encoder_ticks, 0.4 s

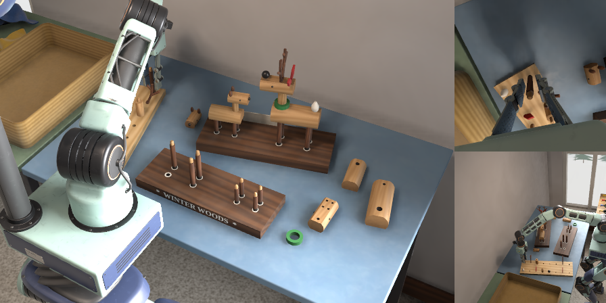R joints -13 67 32 57 -32 64 43, 611 305 68, 0 0 -100, 0 -100 0, 30. Torso joints 345. Base. Camera -602 -708 1208, 63 38 -68, 51 -86 -2
1897,2805,2408,2699,1681,2773,2535,30,345,0,0,2048

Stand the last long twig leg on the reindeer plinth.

1897,2804,2408,2699,1681,2774,2534,0,345,0,0,2048
